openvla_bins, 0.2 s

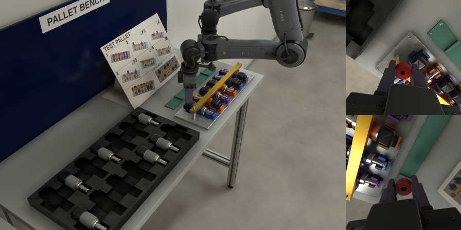R 160 -260 1660, 0 78 63, -100 3 -5, 31. L 65 -74 1429, 0 78 63, 1 -63 78, 31. Base. Camera 948, 0 -78 -63

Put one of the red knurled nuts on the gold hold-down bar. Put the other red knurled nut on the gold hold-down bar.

146 125 133 127 73 83 1 139 139 125 128 103 109 0 128 128 128
